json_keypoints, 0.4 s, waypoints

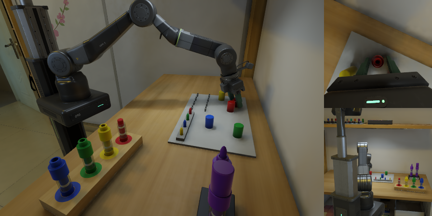R 764 364 27, 24 25 -94, 73 -69 0, 50. Base. Camera 934 -409 370, -55 71 -44, 81 59 -5
{"arm": {"points": [735.5, 334.3, 140.1, 738.5, 387.9, 27.3, 789.1, 340.1, 27.4]}, "base": [0.0, 0.0, 0.000]}

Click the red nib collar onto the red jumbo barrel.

{"arm": {"points": [735.8, 334.2, 139.9, 749.6, 377.6, 27.1, 778.4, 350.3, 27.2]}, "base": [0.1, 0.0, 0.000]}
